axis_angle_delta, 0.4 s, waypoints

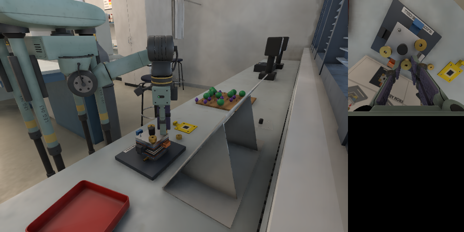R 635 26 112, 0 0 -100, -55 84 0, 24. Base. Camera 953 -372 386, -52 75 -42, 82 57 -1

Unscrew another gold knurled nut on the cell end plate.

position: 0.0 0.0 0.1; rotation: 0.00 0.00 1.00 17.6; gripper: 3.9
base: 0.0 0.0 0.0
